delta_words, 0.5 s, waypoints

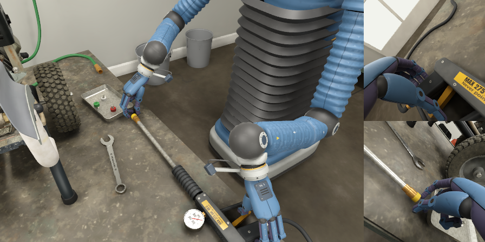R -175 651 797, -1 100 2, -83 0 -55, 14, tips 24 51 142, 23 92 142, 1 67 144, -8 29 61. L 174 647 319, 0 100 0, -38 0 92, 75, tips 15 5 142, 23 -85 142, 5 -85 142, -10 -88 137. Camera 676, 0 67 75, 100 1 0

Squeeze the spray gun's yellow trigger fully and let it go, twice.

R left 1 up 25 away 4t500500500i500500500m500501500r500500500 L right 0 close 21t500491502i500508500m500508500r500509500
